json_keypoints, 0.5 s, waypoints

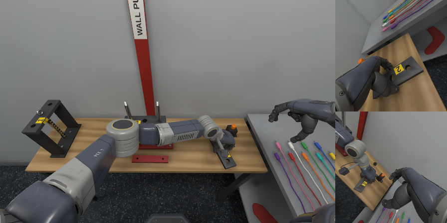R 373 -366 1050, 0 1 -100, 97 26 0, 65, tips 15 7 124, 24 87 126, 7 87 126, -10 40 66, -22 39 59. L 445 -266 775, 0 -1 -100, -26 97 -1, 49, tips 15 -14 125, 24 -78 126, 7 -78 126, -10 -42 56, -22 -41 51. Base. Head 0 48. Camera 112 -3 1416, 67 0 -74, 0 -100 0
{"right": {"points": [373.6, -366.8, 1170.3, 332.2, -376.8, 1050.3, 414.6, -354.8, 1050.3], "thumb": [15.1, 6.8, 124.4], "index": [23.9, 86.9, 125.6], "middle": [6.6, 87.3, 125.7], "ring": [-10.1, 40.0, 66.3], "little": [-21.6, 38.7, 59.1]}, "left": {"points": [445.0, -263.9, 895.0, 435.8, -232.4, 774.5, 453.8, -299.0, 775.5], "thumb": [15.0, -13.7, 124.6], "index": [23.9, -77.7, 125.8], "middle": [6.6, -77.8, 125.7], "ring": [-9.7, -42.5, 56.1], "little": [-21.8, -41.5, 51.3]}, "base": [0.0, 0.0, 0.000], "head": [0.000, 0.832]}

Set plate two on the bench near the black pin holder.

{"right": {"points": [373.9, -366.8, 1170.2, 331.1, -377.3, 1050.2, 416.3, -354.5, 1050.2], "thumb": [15.1, 5.6, 124.4], "index": [23.8, 87.9, 125.6], "middle": [6.5, 88.8, 125.7], "ring": [-10.2, 40.2, 65.6], "little": [-20.7, 38.8, 58.9]}, "left": {"points": [445.3, -263.0, 893.6, 433.8, -222.6, 773.1, 456.6, -306.7, 774.2], "thumb": [15.2, -3.6, 124.6], "index": [23.8, -87.6, 125.8], "middle": [6.8, -88.7, 125.8], "ring": [-9.6, -41.7, 59.3], "little": [-21.8, -40.5, 52.3]}, "base": [0.0, -0.1, 0.000], "head": [0.002, 0.832]}
